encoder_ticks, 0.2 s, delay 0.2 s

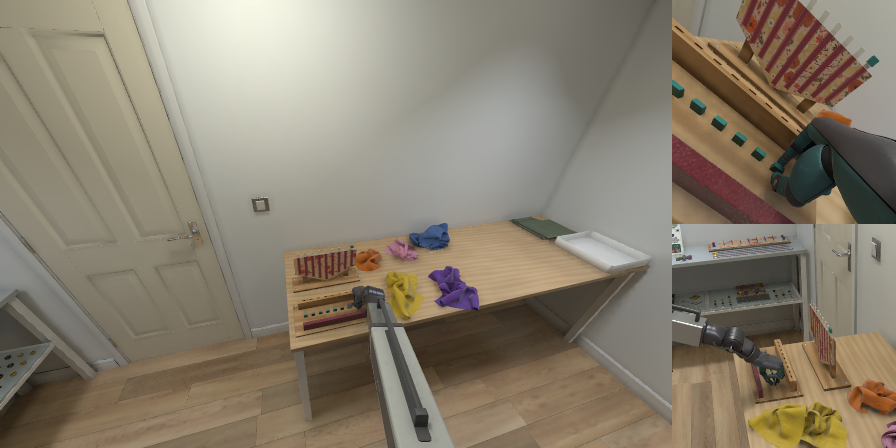R joints 13 73 95 16 -33 -24, 709 -112 827, 7 0 -100, 100 1 7, 0, tips 15 35 122, 16 59 122, 7 36 86, -9 32 78, -18 32 71. Torso joints 690. Base. Camera 42 150 1694, 83 -20 -51, -23 -97 0
2200,2875,95,2232,1669,1773,0,15,35,122,16,59,122,7,36,86,-9,32,78,-18,32,71,690,0,0,2048

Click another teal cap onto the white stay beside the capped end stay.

2201,2875,93,2232,1669,1773,0,15,42,122,15,68,123,7,36,87,-9,31,77,-18,32,71,690,0,0,2048
